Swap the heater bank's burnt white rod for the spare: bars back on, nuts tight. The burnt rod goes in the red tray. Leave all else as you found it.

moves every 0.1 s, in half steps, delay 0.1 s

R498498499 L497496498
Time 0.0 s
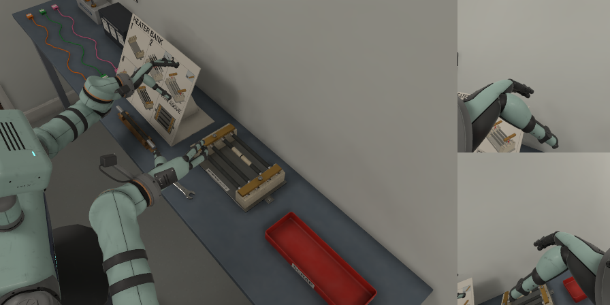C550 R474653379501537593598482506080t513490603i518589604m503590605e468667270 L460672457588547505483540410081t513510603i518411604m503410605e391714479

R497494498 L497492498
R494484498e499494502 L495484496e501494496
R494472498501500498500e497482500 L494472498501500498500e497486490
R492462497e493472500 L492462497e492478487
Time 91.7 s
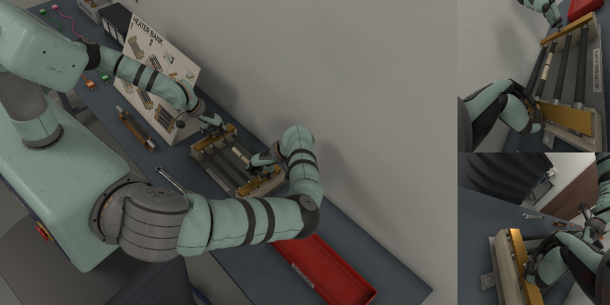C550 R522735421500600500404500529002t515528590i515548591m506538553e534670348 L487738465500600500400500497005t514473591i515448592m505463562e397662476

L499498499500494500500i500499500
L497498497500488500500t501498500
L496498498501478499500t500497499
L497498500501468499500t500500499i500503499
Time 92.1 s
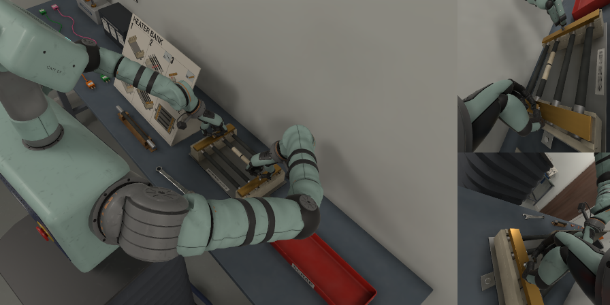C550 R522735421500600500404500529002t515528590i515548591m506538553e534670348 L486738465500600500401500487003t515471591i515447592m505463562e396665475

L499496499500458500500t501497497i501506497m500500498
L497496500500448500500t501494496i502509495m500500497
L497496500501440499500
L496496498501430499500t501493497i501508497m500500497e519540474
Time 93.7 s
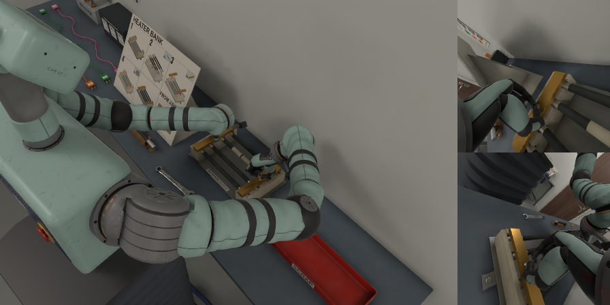C550 R522735421500600500404500529002t515528590i515548591m506538553e534670348 L486738464500600500539500408002t515471590i515451591m505462553e420692442

L496496501500500500500
hold
hold
L496492501
L496488501
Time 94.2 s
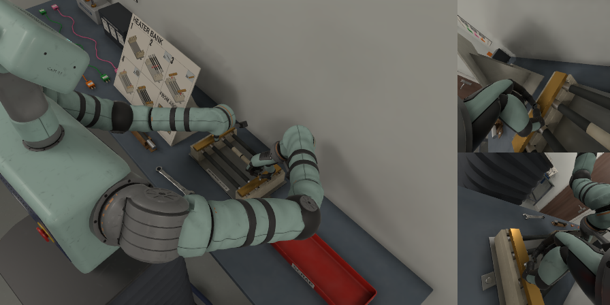C550 R522735421500600500404500529002t515528590i515548591m506538553e534670348 L486738464500600500540500408002t515471590i515451591m505462553e420692442

L497484500
L497480500
L496500498
Lt501489495i501507496
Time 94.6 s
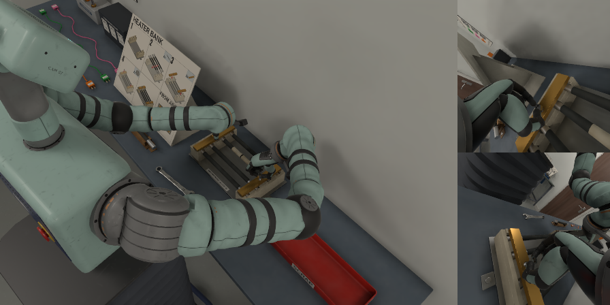C550 R522735420500600500404500529002t515528590i515548591m506538553e534670348 L486736464500600500539500408000t515470590i516455589m505462553e420692442

Lt501491496i501503499
Li500502500
L495502507
hold
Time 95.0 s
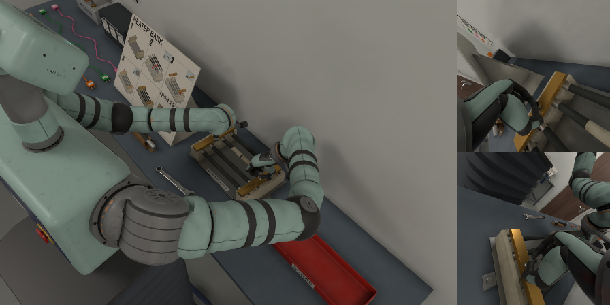C550 R522735420500600500404500529002t515528590i515548591m506538553e534671348 L486737463500600500539500408000t515468589i517458588m505462553e420692442

L496498501
hold
Lt501492497i500502500
hold
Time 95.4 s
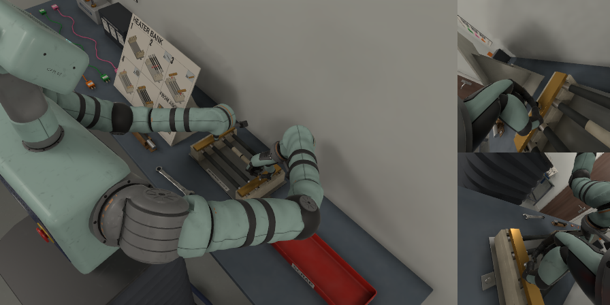C550 R522735421500600500404500529002t515528590i515548591m506538553e534671348 L486737463500600500539500408000t515468589i517458588m505462553e420692441

L496500504
L494502508t500498499i499497501m500500502
L493504510t500505500i499491502m500501503
Lt500509502i498487503m500501508
Lt500509503i498486504m500501507
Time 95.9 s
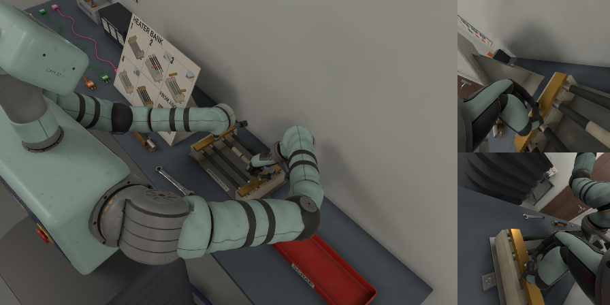C550 R522735420500600500404500529002t515528590i515548591m506538553e534671348 L486737464500600500539500408000t515470589i517457587m505463555e420692442

Lt500506501i497484505
Li497482506
Lt500500499i496480506m500500502
Li496478507
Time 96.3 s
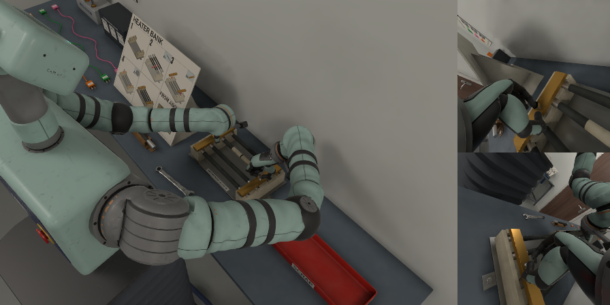C550 R522735420500600500404500529002t515528590i515548591m506538553e534670348 L486737463500600500539500408005t515477591i516454587m506464561e420692442

Li496477507
Li496476507
Li496474507
Li495473507
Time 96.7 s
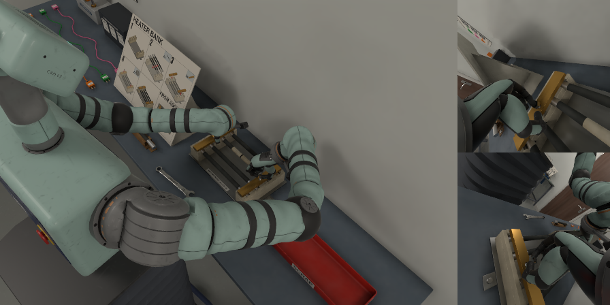C550 R522735420500600500404500529002t515528590i515548591m506538553e534670349 L487737462500600500539500408006t514477590i516452587m506464563e420692442

L491502514i495471507
L491498511i495470506
L493496510i495469506
L492492512i495469505
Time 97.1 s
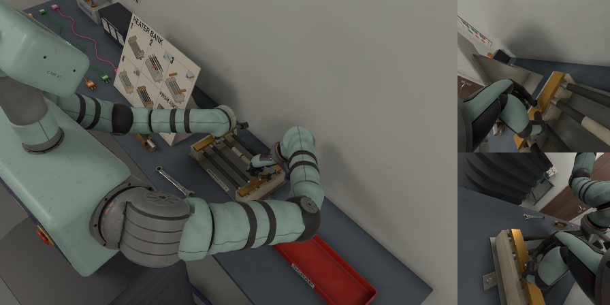C550 R522735420500600500404500529002t515528590i515548591m506538553e534671349 L487736461500600500539500408008t514477590i515448590m506464563e421693441

L488490517
L486488521i496471503
L485486525
Li501509499
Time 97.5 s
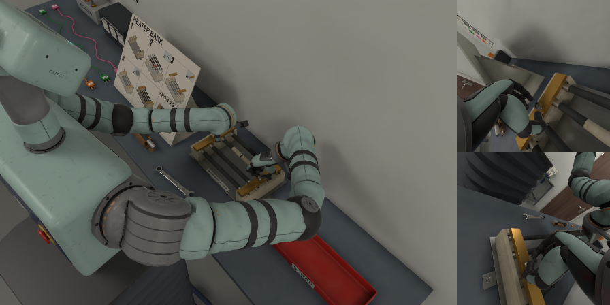C550 R522735421500600500404500529002t515528590i515548591m506538553e534670349 L486735464500600500539500408021t514477590i511422595m506464563e419693442

Li503522498
Li503522497
Li502513497
Rt500507497i502492496 Lt500499499
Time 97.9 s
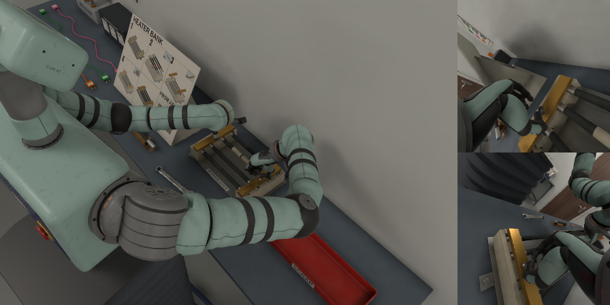C550 R522735421500600500404500529002t515528590i515548591m506538553e534670348 L486734464500600500539500408012t514477590i514441593m506464563e420693441

hold
hold
Lt500501500
Lt500501501
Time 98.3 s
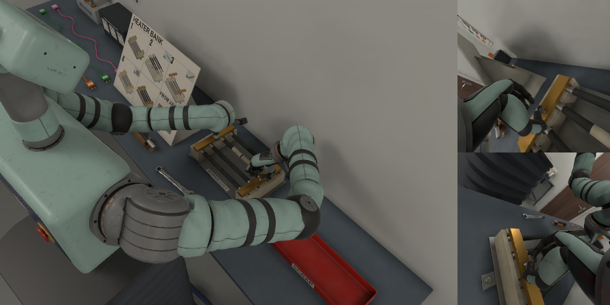C550 R522735421500600500404500529002t515528590i517548591m506538553e534670348 L486734464500600500539500408009t514476589i514444592m506464563e420693441

hold
hold
L500498497
L499500499500504500500
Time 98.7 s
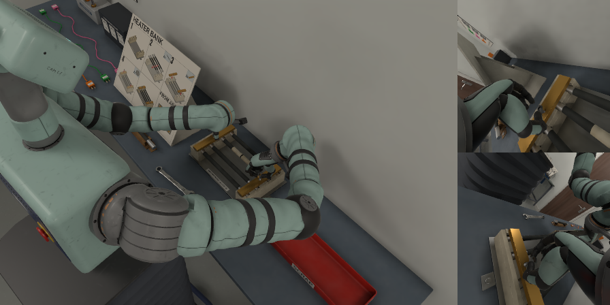C550 R522735421500600500404500529002t514528590i517548591m506538553e534670348 L486734464500600500539500408010t514477590i514444592m506464563e420693441

L497498500500510500500
L496498498500526500500
L494500500500544500500
L496500501499562499500e453476568
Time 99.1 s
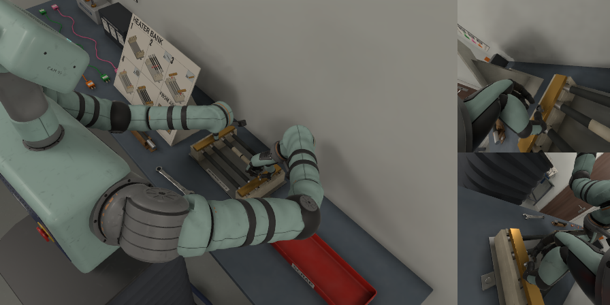C550 R522735421500600500404500529002t514528590i517548591m506538553e534670348 L486735464500600500525500403010t514477590i514444592m506464563e415692446

L497500503499580499500
L496502504500594500500
L498500504497602500500
L500500503497606500500e445436570
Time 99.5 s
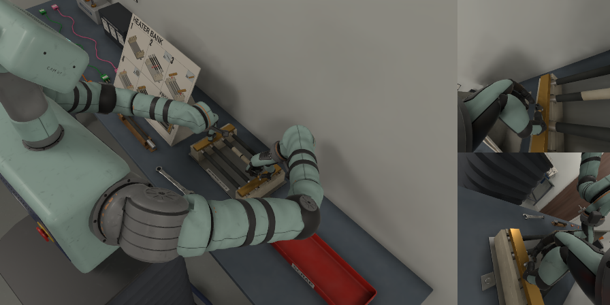C550 R522735421500600500404500529002t514528590i517548591m506538553e534670348 L486736464500600501471501404010t514477590i514444592m506464563e406686459

L500500503497606500500
L500500503497600500500
L501500501496594498500
Rt502507497 L503500500497578497500
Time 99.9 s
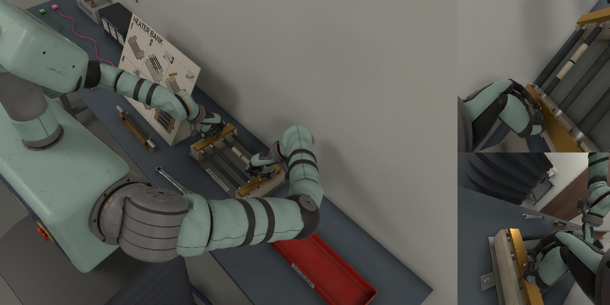C550 R522735421500600500404500529002t514528590i517548591m506538553e534670348 L486737465498600501408499461010t514477590i514444592m506464563e395670473

L501498499497558497500e513452518
L499498499499534499500
L500496500499512499500
hold
